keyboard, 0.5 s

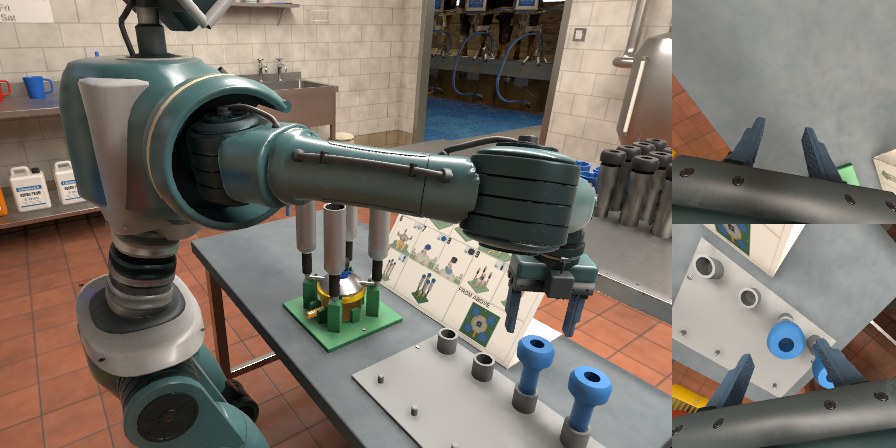R 324 434 594, 0 100 0, 99 0 -11, 78. L -157 466 1154, 0 100 0, 100 0 -9, 46. Base. Camera 601, 0 40 92, 100 -1 0

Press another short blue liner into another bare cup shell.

R> d2 f46 x10
